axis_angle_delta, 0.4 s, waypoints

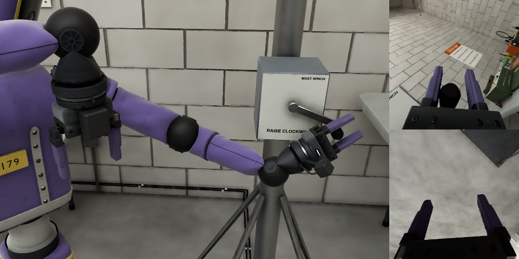R 353 29 1128, 0 0 -100, 0 100 0, 68. L 481 524 1068, 47 71 52, 37 37 -85, 34. Camera 806 -161 1414, -68 58 -45, 65 76 0

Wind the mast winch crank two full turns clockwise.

right position: 0.3 0.3 -0.1; rotation: -0.83 0.56 0.00 0.2
left position: 0.5 0.4 0.8; rotation: 0.91 0.41 0.01 0.4; gripper: 3.1
